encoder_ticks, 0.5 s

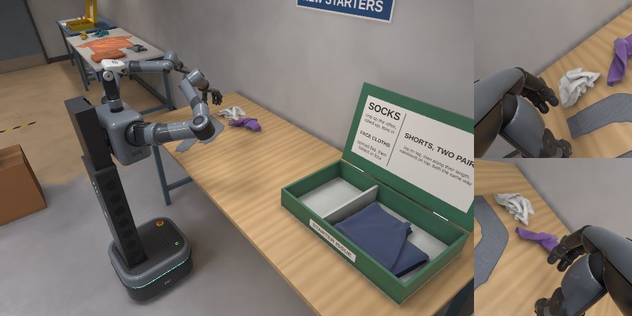R joints 80 75 -51 128 80 -81 58, 528 -105 295, -1 0 -100, 96 27 -1, 51, tips 16 13 123, 27 81 124, 6 81 124, -16 81 121. L joints 99 85 -79 117 83 -70 56, 598 219 296, 0 0 -100, -100 1 0, 51, tips 17 -13 124, 27 -80 124, 6 -81 125, -16 -81 121. Torso joints 569. Base. Camera -362 -1563 1076, 48 67 -56, 79 -61 -6
2958,2896,1468,3504,2955,1128,2711,51,16,13,123,27,81,124,6,81,124,-16,81,121,3176,3021,1144,3377,2990,1256,2689,51,17,-13,124,27,-80,124,6,-81,125,-16,-81,121,569,0,0,2048

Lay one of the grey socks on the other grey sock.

2902,2873,1491,3463,3023,1235,2457,49,16,13,123,26,80,124,6,80,124,-16,80,121,3137,3006,1129,3336,2965,1307,2648,49,17,-13,124,27,-79,124,6,-80,125,-15,-81,121,569,0,0,2048
